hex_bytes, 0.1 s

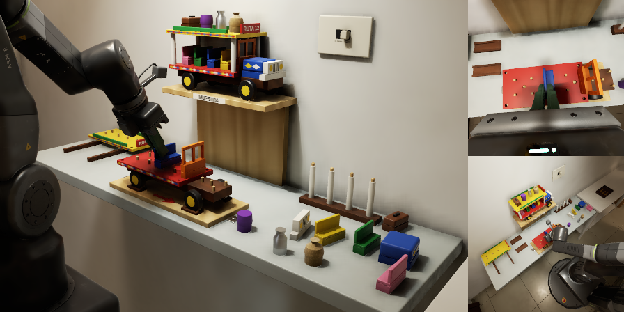R -159 313 985, 33 87 37, 74 0 -67, 5. Base. Camera 1222, 0 32 95, 100 -1 0

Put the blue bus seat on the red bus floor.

7F87FF811800800800D1C800800800
